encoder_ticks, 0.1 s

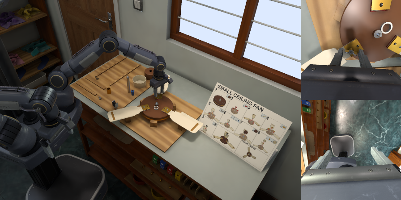R joints -4 7 15 90 -21 90 20, 395 -206 400, 0 0 -100, 0 -100 0, 110. L joints 20 47 -21 66 -2 57 -58, 519 498 103, 0 0 -100, -44 -90 0, 42. Torso joints 576. Base. Camera 948 -627 1201, -29 66 -69, 92 39 -1
2003,2125,2217,3074,1813,3072,2277,110,2274,2583,1814,2801,2024,2702,1386,42,576,0,0,2048

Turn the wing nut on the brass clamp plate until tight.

2003,2125,2217,3074,1813,3072,2277,110,2235,2595,1740,2801,2091,2702,1697,42,576,0,0,2048
